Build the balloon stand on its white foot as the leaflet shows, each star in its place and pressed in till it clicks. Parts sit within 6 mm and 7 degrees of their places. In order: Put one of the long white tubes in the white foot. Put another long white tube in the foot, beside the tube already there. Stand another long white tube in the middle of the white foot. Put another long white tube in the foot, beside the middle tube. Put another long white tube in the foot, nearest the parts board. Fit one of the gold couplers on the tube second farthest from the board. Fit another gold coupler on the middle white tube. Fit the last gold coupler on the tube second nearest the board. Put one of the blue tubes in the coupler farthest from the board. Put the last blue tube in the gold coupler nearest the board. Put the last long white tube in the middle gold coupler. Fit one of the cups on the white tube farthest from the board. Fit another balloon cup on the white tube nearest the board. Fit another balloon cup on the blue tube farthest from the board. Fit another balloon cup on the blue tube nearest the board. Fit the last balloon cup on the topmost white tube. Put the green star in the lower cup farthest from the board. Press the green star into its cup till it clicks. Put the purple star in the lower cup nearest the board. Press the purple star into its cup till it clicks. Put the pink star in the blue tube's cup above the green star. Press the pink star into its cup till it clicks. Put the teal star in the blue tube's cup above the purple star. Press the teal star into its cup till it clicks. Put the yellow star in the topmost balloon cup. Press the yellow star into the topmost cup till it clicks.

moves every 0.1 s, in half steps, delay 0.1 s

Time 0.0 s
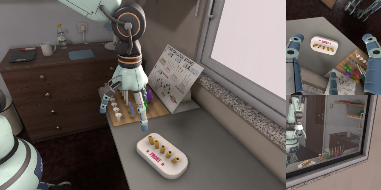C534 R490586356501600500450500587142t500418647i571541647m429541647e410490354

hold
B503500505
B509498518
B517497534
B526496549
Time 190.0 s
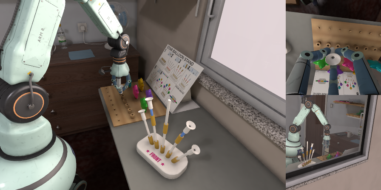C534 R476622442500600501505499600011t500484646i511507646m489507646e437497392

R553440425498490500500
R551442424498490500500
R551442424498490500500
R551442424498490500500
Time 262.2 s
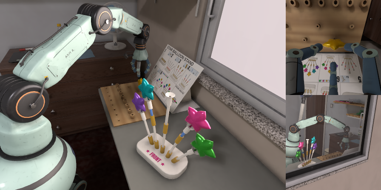C534 R497629501500600500517500598059t500462647i533519646m468518646e454540430

hold
hold
hold
hold
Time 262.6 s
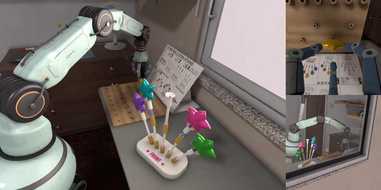C534 R498630501500600501518499598059t500462647i533519646m468518646e455540430

R502518500500498500500
R502540500
R502558500500498500500
R500564500
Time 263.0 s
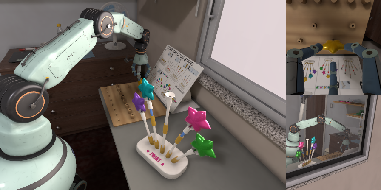C534 R498637501500600500516500599059t500462647i533519646m468518646e455544432

R500556500
R500542500
R500522500
R500506500
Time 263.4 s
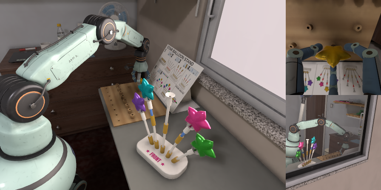C534 R498646501500600500516500599059t500462647i533519646m468518646e456548433

hold
Rt500505500i496498500m504498500
hold
Rt500505500i496498500m504498500
Rt500505500i496498500m504498500
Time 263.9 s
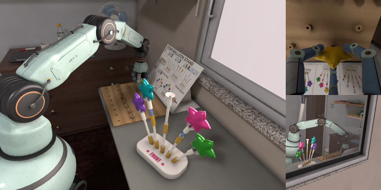C534 R498646501500600501516499599051t500467647i530517646m471517646e456548433

Rt500505500i496498500m504498500
Rt500505500i496498500m504498500
Rt500505500i496498500m504498500
Rt500505500i496498500m504498500
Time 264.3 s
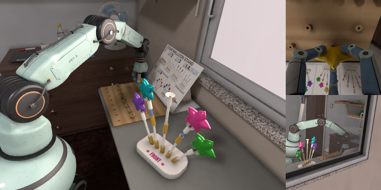C534 R498646501500600501516499599041t500473646i525515646m475514646e456548433

Rt500505500i496498500m501499500
Rt500501500i499499500m502499500
Rt500504498i495497498m507495497
Rt500508496i490494495m513492494
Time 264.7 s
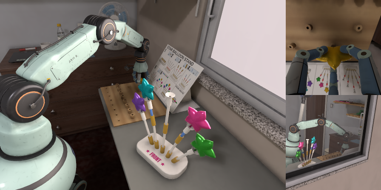C534 R498646501500600501516499599037t500476647i523513647m476514647e456548433

Rt500510495i487493494m515491493
Ri489496496
Rt500508497i492501498m514489493
Ri493503499m513489494
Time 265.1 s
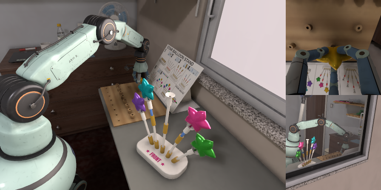C534 R498646501500600501516499599029t500479645i519508644m478515646e456548433

hold
R500498500m512488494
R500482500
R500464498
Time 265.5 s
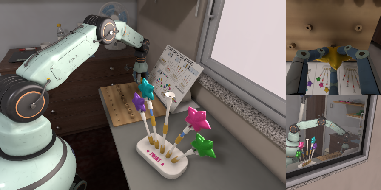C534 R498646501500600501516499599030t500479645i518509644m477514647e456548433

R503456490i493503498m513488493
R509456479500498500500
R518456456
R526456433500496500500
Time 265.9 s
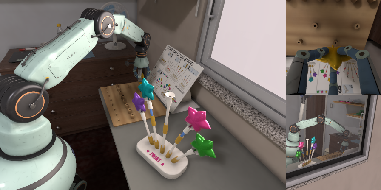C534 R499636498500600501515499599030t500479645i517510644m476514647e456542430

R530454415500494500500t499506498i495503499m514488493
R529454409498494502500
R527454407498494502500
R528454405498492500500
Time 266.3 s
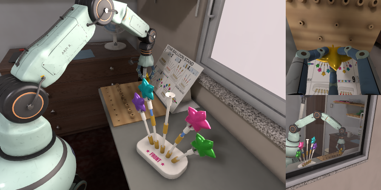C534 R506627480500600501512499599030t500479645i517510644m476514647e457527420

R526450405500492500500t499506497i495504499
R524448404500492500500
R521450406498490500500t499506497i496504500m515488492
R519448406498490502500
